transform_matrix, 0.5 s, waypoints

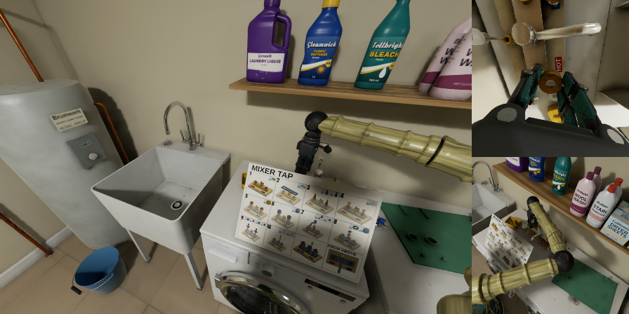R 719 -393 995, -1 0 -100, -65 76 1, 38. Base. Camera 139 -11 1477, 83 -9 -56, -11 -99 0
matrix: -0.761 -0.649 -0.007 0.719 -0.649 0.761 0.005 -0.393 0.002 0.008 -1.000 0.995; gripper: 0.038
base: 0.000 0.000 0.000

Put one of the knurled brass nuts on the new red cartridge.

matrix: 0.076 -0.997 -0.003 0.734 -0.997 -0.076 -0.003 -0.402 0.003 0.004 -1.000 1.003; gripper: 0.030
